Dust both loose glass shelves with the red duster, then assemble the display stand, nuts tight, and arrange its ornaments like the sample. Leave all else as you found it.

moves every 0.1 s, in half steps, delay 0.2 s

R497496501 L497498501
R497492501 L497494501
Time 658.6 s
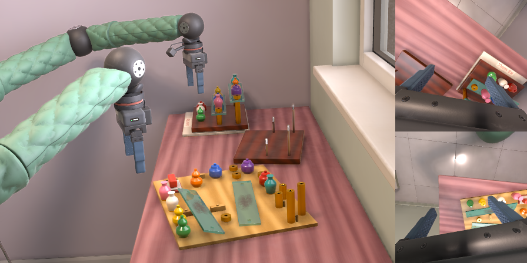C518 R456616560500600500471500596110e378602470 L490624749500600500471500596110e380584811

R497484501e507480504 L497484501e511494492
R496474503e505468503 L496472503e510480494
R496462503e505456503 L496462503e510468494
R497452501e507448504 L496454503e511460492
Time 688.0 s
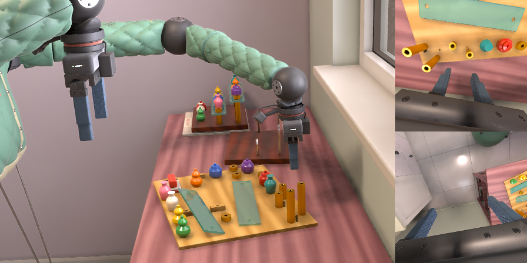C518 R451572485499600500504500600110e347558426 L551645603501600500510500599037e479570709

L512494438499500502500e509510414
L521512477
L516502495
hold
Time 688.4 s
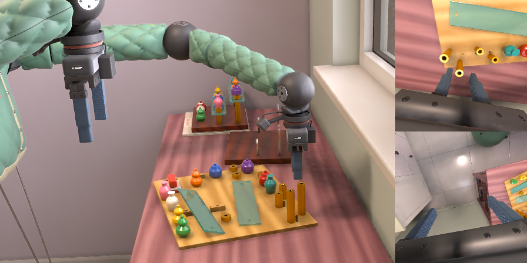C518 R451571486500600500504500600110e347555426 L553644592500600500510500600037e480571695

hold
hold
hold
hold
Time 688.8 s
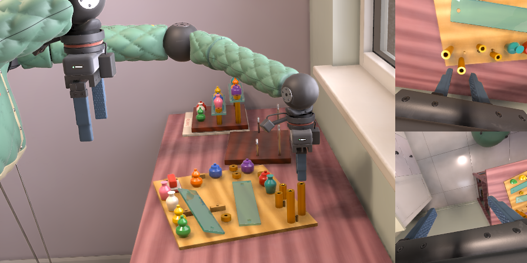C518 R451572486500600500504500600110e347556426 L554645591500600500510500599037e481571694

L498494504
hold
hold
hold
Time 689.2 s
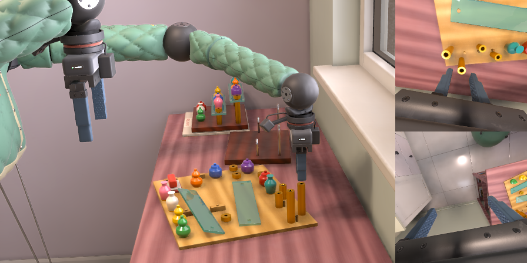C518 R451572486500600500504500600110e347556426 L554645592500600500510500599037e481571695

Re512502502 L496516503
L495536504
L497542505
L499534502
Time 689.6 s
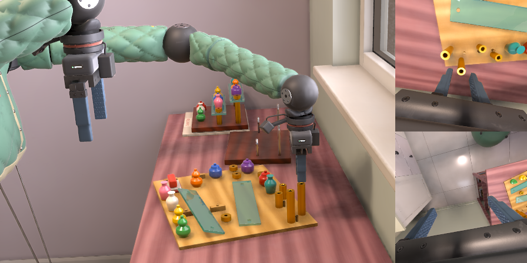C518 R451572486499600500504500600110e347557426 L554649592500600500510500599037e480575695

L497530501
L497518501
L496508503
L496502503
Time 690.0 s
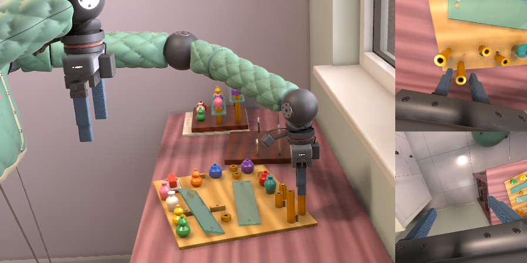C518 R451572486500600500504500600110e347557426 L554655592500600500510500600037e480578694

hold
L499496502500500500477
hold
hold
hold
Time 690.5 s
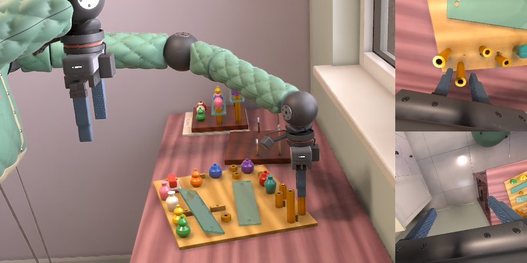C518 R451572486500600500504500600110e347557426 L554656592500600500510500600031e480579694

L496494503
L496476503
L497456501e501484485
L499442502e503474486
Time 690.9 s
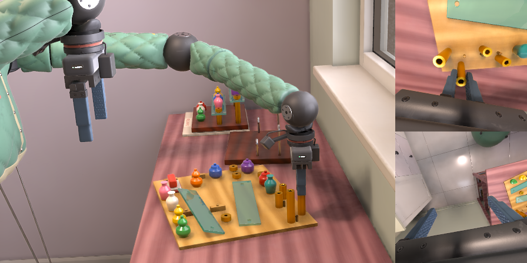C518 R451572486500600500504500600110e347557426 L554656592500600500510500599019e480578694

L499442502
L498466504
hold
hold
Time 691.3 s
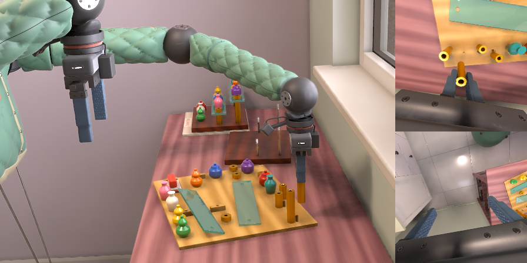C518 R451572486500600500504500600110e347557426 L554645592500600500510500599019e481572695

L497496501
hold
hold
hold
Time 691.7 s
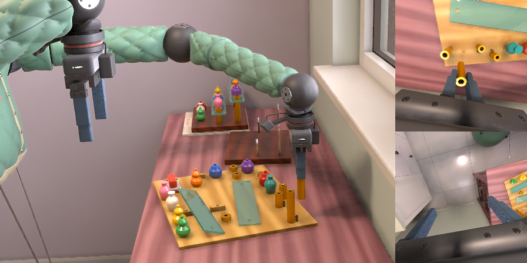C518 R451572486499600500504500600110e347557426 L554645592500600500510500600019e481572695

hold
hold
L499490529
L500482561
L503476590e493492557
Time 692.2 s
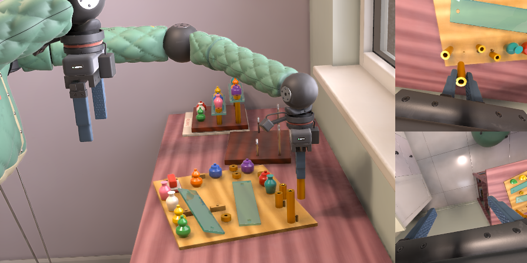C518 R451572485500600500504500600110e347557426 L554644594500600500510500599019e480572697

L502472605e487488568
L502470612e484492573
L502470612e483490570
Re508498502 L501478611e479496566
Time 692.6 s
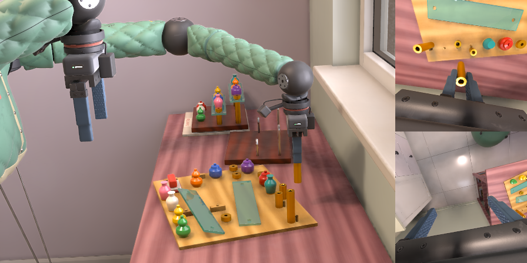C518 R451571486500600500504500600110e347556426 L555639618500600500510500600019e477568715

L504466613e477492569
L503468610e476492564
L500474613e474494563
L502472612e474494559
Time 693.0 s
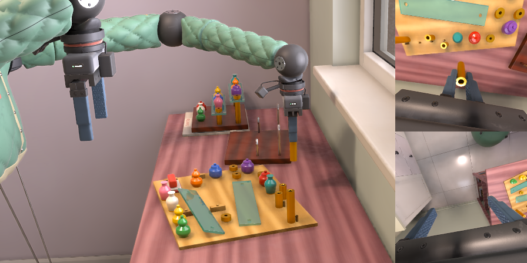C518 R451572486500600500504500600110e347557426 L556633641500600500510500599019e471565733

L502472612e473496556
L502472612e472496553
L503472615e470496552
L501470614e470494550
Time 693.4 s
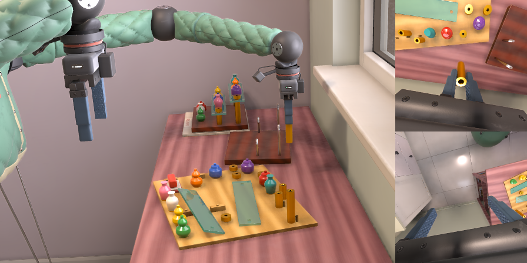C518 R451572486500600500504500600110e347557426 L557629662500600500510500599019e464563749

L501472611e473494542
L502472612e471496542
L503470610e474496536
L503472610e473498535
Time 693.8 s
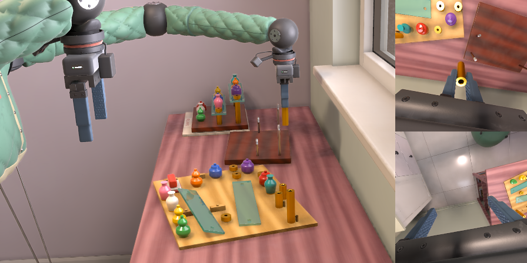C518 R451571486500600500504500600110e347557426 L558622689500600500510500599019e455561762

L502472612e474494532
L502472612
L501472614
L502472612
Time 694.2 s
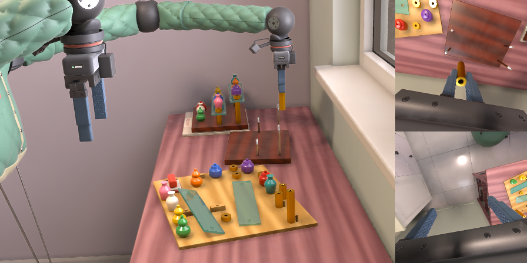C518 R451572486500600500504500600110e347558426 L558618710500600500510500599019e447559772

L502472612e481492519
L503472610e483488516
L502478607
L501514589
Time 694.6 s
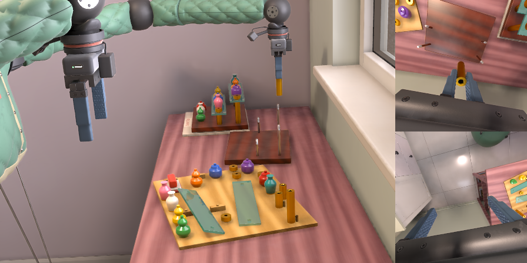C518 R451571486500600500504500600110e347557426 L560612734500600500510500599019e440557779

L501548566
L499564536
L499554515
L497530501
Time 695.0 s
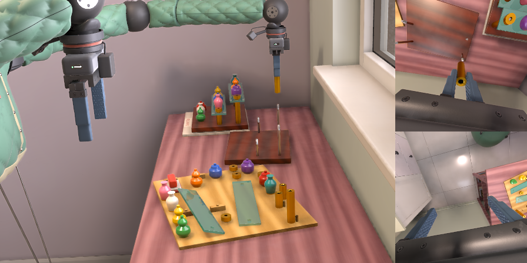C518 R451571486500600500504500600110e347557426 L560620748500600500510500599019e438561782

hold
hold
hold
hold
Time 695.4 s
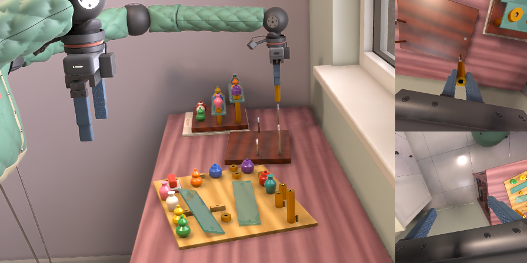C518 R451571486500600500504500600110e347557426 L560624748500600500510500599019e437563782

hold
L500500500
L500500500
hold
hold
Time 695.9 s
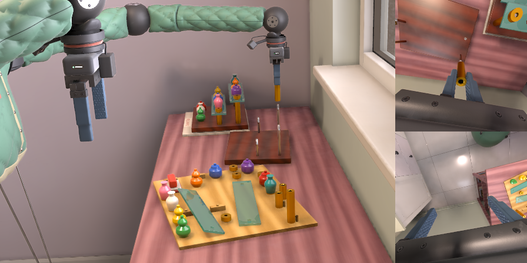C518 R451572486500600500504500600110e347557426 L560624748500600500510500599019e438563782

L496506500e510502489
L496516500e510504489
L497518501
L497516501
